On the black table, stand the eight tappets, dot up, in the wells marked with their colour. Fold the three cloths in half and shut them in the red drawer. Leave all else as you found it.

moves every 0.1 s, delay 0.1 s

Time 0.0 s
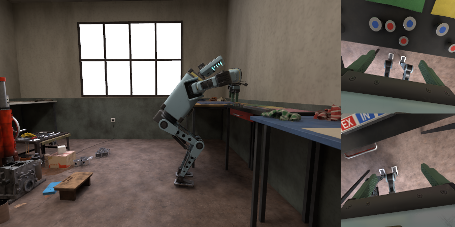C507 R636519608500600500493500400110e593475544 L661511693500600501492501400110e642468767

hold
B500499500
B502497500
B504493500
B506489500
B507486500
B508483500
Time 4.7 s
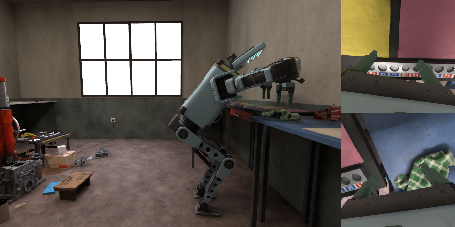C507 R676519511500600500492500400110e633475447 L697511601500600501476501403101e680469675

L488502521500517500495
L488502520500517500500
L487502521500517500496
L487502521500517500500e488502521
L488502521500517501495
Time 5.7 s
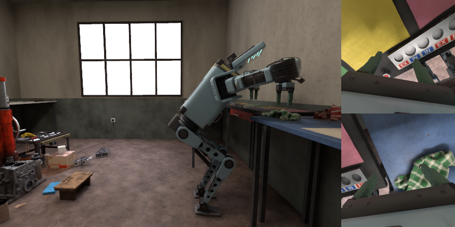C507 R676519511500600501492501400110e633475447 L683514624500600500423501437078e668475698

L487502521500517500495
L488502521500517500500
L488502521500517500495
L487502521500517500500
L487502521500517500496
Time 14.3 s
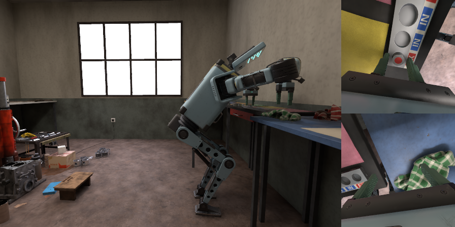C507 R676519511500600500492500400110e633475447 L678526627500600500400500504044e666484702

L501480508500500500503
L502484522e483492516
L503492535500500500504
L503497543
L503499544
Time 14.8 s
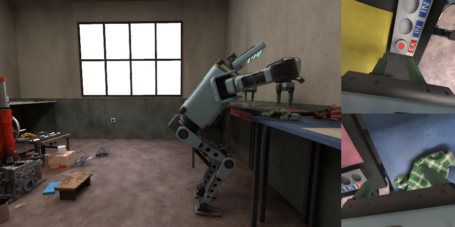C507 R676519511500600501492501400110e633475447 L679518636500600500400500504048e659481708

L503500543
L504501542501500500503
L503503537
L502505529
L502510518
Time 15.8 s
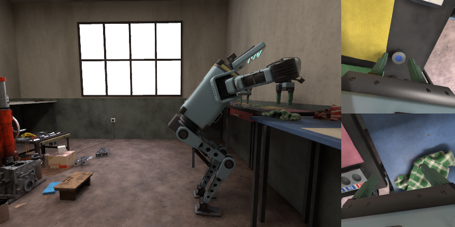C507 R676519511500600500492500400110e633475447 L681526664500600500400500504051e635488723

L500505500
hold
L500500500
hold
L500500500500500500496
hold
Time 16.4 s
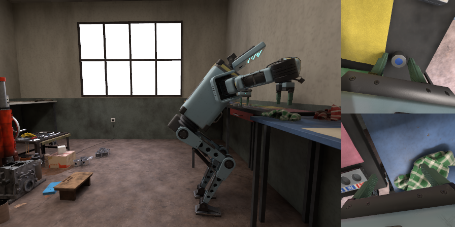C507 R676519511500600500492500400110e633475447 L681529664500600500400500504051e634488723

L500500500500500500496
hold
L500500500500500500496
hold
L500500500500500500496
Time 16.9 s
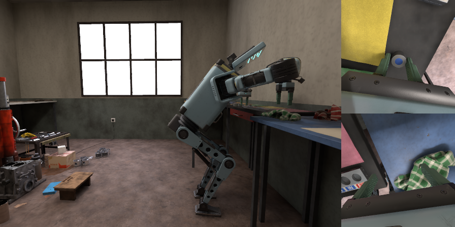C507 R676519511500600500492500400110e633475447 L681529664500600500400500504039e634488723

hold
L500500500500500500496
hold
L500500500500500500496
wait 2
L500496500
L500492500
L500484500
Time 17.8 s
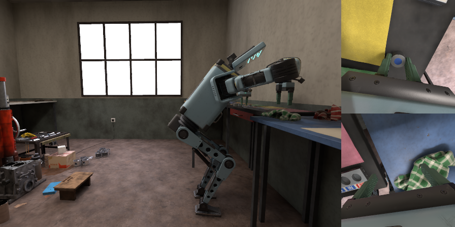C507 R676519511500600500492500400110e633475447 L681528664500600501400500504034e635488723

L500477498e505492499
L499473491e511488496
L498473482e519489491
L498484470
L498496461
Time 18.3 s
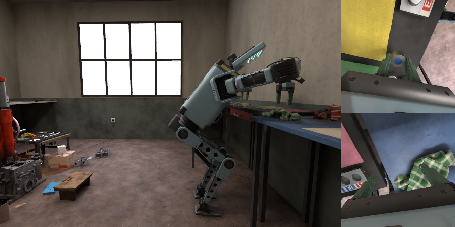C507 R676519511500600500492500400110e633475447 L680516658500600501400500504034e639484721

L497501457
L497501456
L497501456499500500500
L497502456e532492472
L497501458
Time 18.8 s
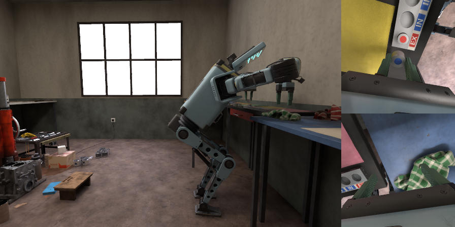C507 R676519511500600500492500400110e633475447 L679516635500600501400500504034e659481708

L497501460
L497501467
L498501474
L499500483
L499500490
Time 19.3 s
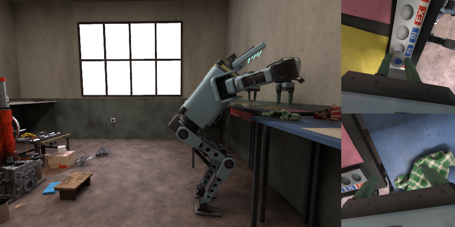C507 R676519511500600500492500400110e633475447 L678517617500600501400500504034e673478693

L500500495
hold
hold
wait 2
L500504501
L500508501
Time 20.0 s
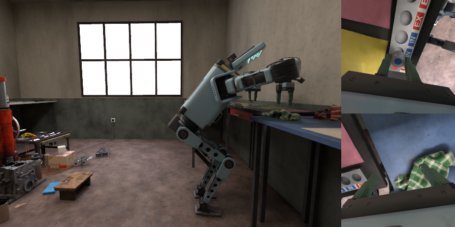C507 R676519511500600500492500400110e633475447 L678517615500600500400500504034e674478690

L500511501
L500512501
L500511501
L500509500
L500508500
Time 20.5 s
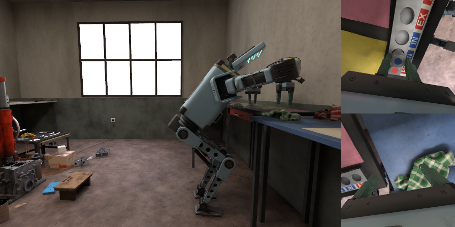C507 R676519511500600500492500400110e633475447 L678523616500600500400500504034e674481691

L500507500
L500506500
L500506500
hold
L500501500
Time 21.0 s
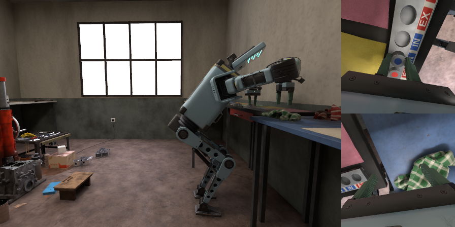C507 R676519511500600500492500400110e633475447 L678526615500600500400500504034e674483691

hold
hold
L500500500500500500515
hold
hold
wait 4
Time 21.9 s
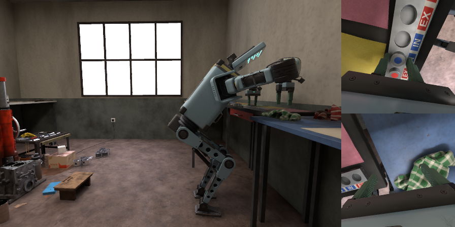C507 R676519511500600500492500400110e633475447 L678527615500600500400500504049e674484691

hold
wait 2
L500496500e499494501
L500491501
L500483504
L500479509
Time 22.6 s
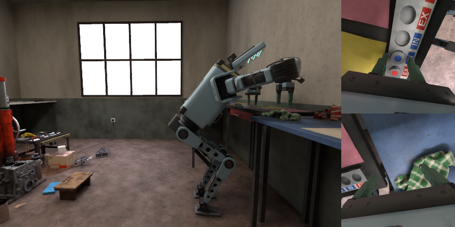C507 R676519511500600500492500400110e633475447 L678524616500600500400500504049e674482692

L500484523
L501492536
L501498544
L500499547
L500500547e461504534
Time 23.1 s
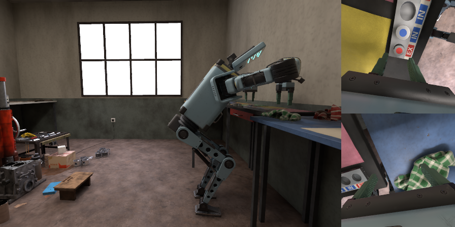C507 R676519511500600500492500400110e633475447 L678518632500600500400500504049e664481704

L501500546
L501500545
L501500545
L500500546
L500500546
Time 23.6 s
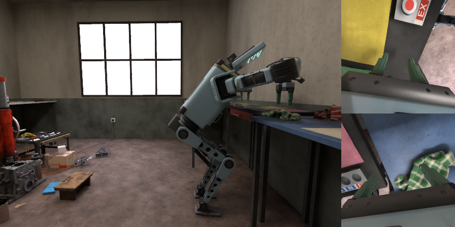C507 R676519511500600500492501400110e633475447 L678518657500600500400500504049e642484720

L501500546
L501500547
L500500546
L500500545
L501499545
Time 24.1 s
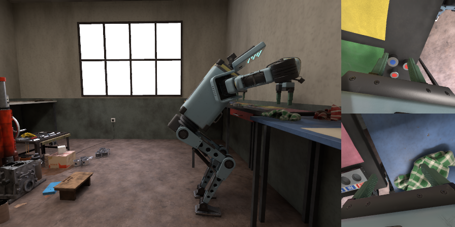C507 R676519511500600500492500400110e633475447 L678518682500600500400500504049e622487727

L501499546501500499503
L501500545
L500501543e484503502
L500502536e489505502
L500503527
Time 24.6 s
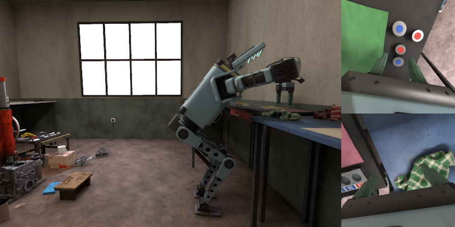C507 R676519511500600500492500400110e633475447 L678518706500600500400500504052e609487729

L501505515
L500507506
L500505501
hold
hold
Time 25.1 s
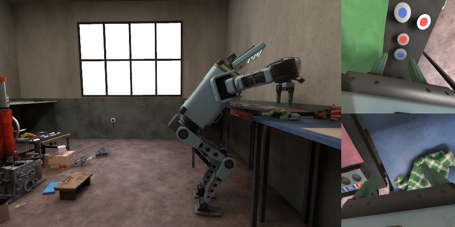C507 R676519511500600500492500400110e633475447 L678521712500600500400500504052e606488729

hold
L499502500
L498505499
L497510499
L497513499
L497513499
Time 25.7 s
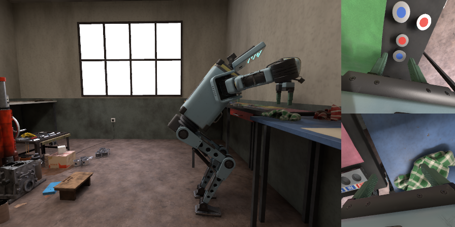C507 R676519511500600500492500400110e633475447 L677524712500600500400500504052e605488729

L498512499
L500510500
L500507500
L500503500
L500501500
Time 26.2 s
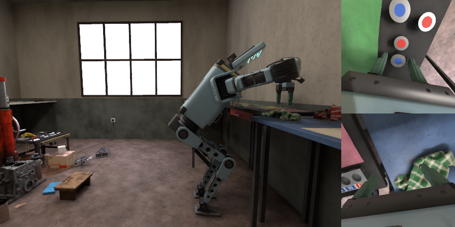C507 R676519511500600500492500400110e633475447 L677529711500600500400500504052e603489729

hold
hold
L500500500500500500496
hold
L500500500500500500496
hold
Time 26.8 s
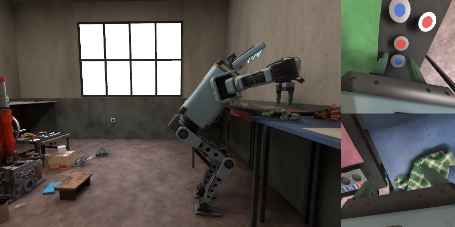C507 R676519511500600500492500400110e633475447 L677529711500600500400500504044e603489729

L500500500500500500496
hold
L500499500500500500496
hold
L500500500500500500496
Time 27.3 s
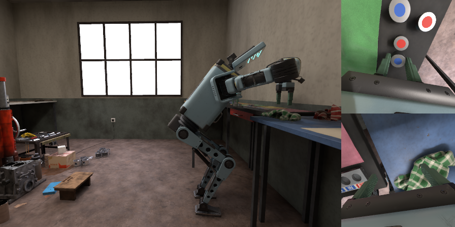C507 R676519511500600500492500400110e633475447 L677529711500600500400500504036e603489729

hold
L500500500500500500496
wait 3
L500496500
L500490500
L500481500
L500474498
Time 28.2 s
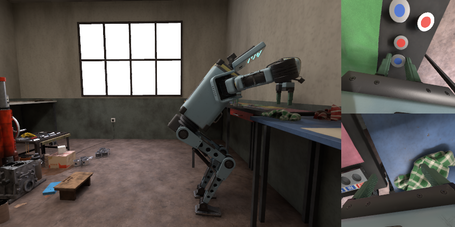C507 R676519511500600500492500400110e633475447 L677527711500600500400500504034e603488729

L500473486
L500477473
L500487462
L500496456
L500501453
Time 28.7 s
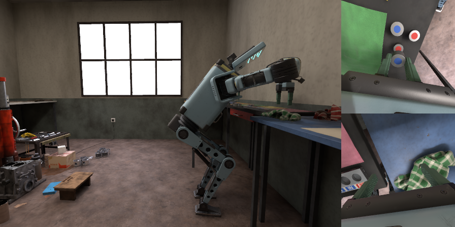C507 R676519511500600500492500400110e633475447 L677515699501600501400501504034e612487728

L501501452
L500501452
L500501452499500501500
Re499500500 L500501452e535495491
L500500451e539494488
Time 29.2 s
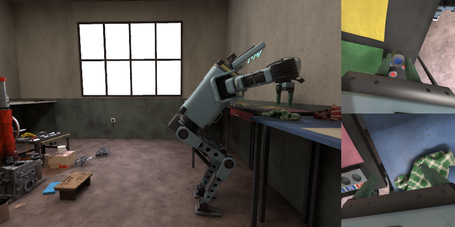C507 R676519511500600500492500400110e633475447 L677516675500600501400500504034e625486726

L500500452e541493484
L500501453e541494481
L501500453e541494479
L500500453e541493475
L500501453e541493470
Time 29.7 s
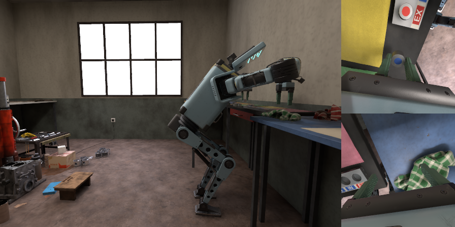C507 R676519511500600500492500400110e633476447 L677516649500600501400500504034e647483717

L500501453e539493468
L500500453e537493465
L500500453e535493461
L500501454e531493461
L500501456
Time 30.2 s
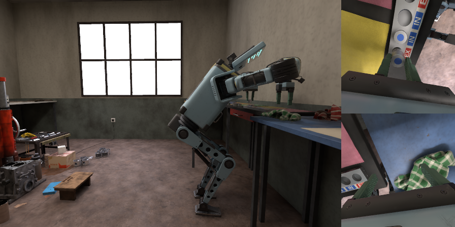C507 R676519511500600500492500400110e633475447 L677517624500600501400500504034e669479698

L500500462
L500501469
L500500479
L500500487
hold
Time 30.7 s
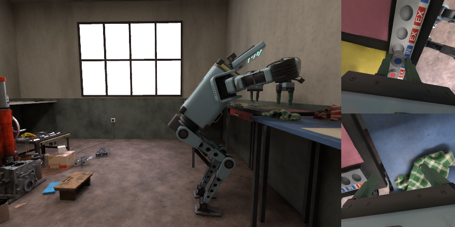C507 R676519511500600500492500400110e633475447 L677517605500600501400500504034e679477681

hold
hold
hold
L500504499
L501508499
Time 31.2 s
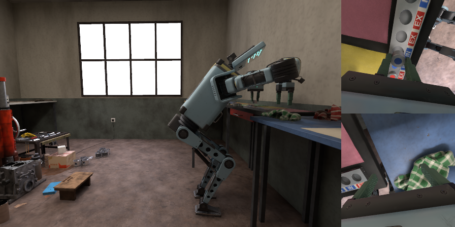C507 R676519511500600500492500400110e633475447 L677517604501600500400501504034e680477679

L501511500
L500512500
L500511500
L500509500
L501508500
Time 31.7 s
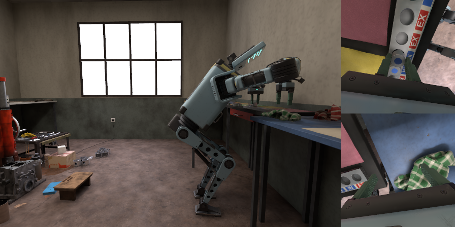C507 R676519511500600500492500400110e633475447 L677523604501600500400501504034e680480679

L500507500
L500506500e500501501
L500505500e500500500
Le500501501
L500500500
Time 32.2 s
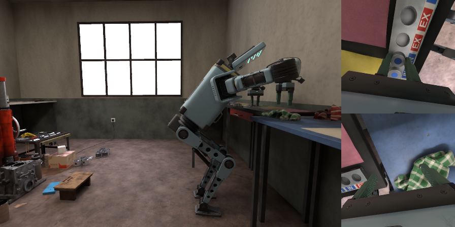C507 R676519511500600500492500400110e633476447 L678527604500600500400500504034e680482680

hold
hold
L500500500500500500515
hold
hold
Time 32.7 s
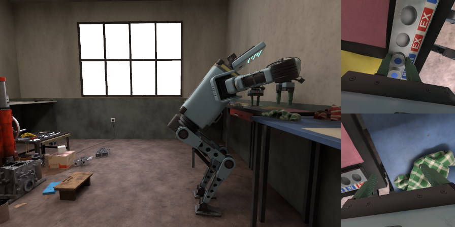C507 R676519511500600500492500400110e633475447 L678527604500600500400500504042e680482680

hold
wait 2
L500496500
L500491500
L500484503
L500479509
